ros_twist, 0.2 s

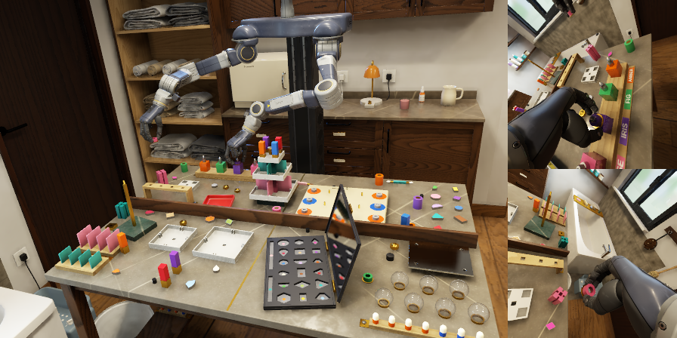R 647 -355 221, 4 -2 -100, 94 -34 5, 18, tips 14 27 124, 24 59 126, 6 61 126, -10 43 56, -22 42 51. L 466 -66 86, 2 -1 -100, -77 63 -2, 33, tips 15 -23 124, 24 -70 126, 7 -71 126, -10 -41 59, -22 -40 54. Base. Camera 1787 873 752, -77 -50 -40, -51 86 -9

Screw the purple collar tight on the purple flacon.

right_twist: {linear: {x: -0.001, y: 0.002, z: 0.001}, angular: {x: 0.00, y: 0.00, z: 0.00}}
right_gripper: {position: 0.002}
right_thumb: {thumb_x: 0.000, thumb_y: 0.000, thumb_z: 0.000}
right_index: {index_x: 0.000, index_y: 0.000, index_z: 0.000}
right_middle: {middle_x: 0.000, middle_y: 0.000, middle_z: 0.000}
right_ring: {ring_x: 0.000, ring_y: 0.000, ring_z: 0.000}
right_little: {little_x: 0.000, little_y: 0.000, little_z: 0.000}
left_twist: {linear: {x: 0.006, y: -0.002, z: 0.003}, angular: {x: -0.01, y: -0.01, z: 1.90}}
left_gripper: {position: 0.032}
left_thumb: {thumb_x: 0.000, thumb_y: 0.000, thumb_z: 0.000}
left_index: {index_x: 0.000, index_y: 0.000, index_z: 0.000}
left_middle: {middle_x: 0.000, middle_y: 0.000, middle_z: 0.000}
left_ring: {ring_x: 0.006, ring_y: 0.012, ring_z: 0.011}
left_little: {little_x: -0.001, little_y: 0.000, little_z: 0.008}
cmd_vel: {linear: {x: 0.000, y: 0.000}, angular: {z: 0.00}}
